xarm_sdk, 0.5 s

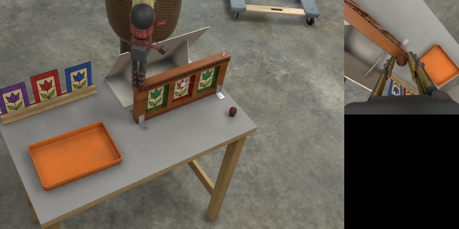R 633 -330 237, 1 1 -100, 71 -70 0, 42. Base. Camera 1642 -870 1354, -54 38 -75, 48 87 9
arm.set_servo_cartesian([632.6, -329.6, 237.5, 179.9, -1.0, 45.2])
arm.set_gripper_position(270)
base.move(0.0, 0.0, 0.0)

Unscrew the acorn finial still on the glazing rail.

arm.set_servo_cartesian([633.2, -329.3, 237.2, 179.3, -0.8, 74.9])
arm.set_gripper_position(0)
base.move(0.0, 0.1, 0.0)
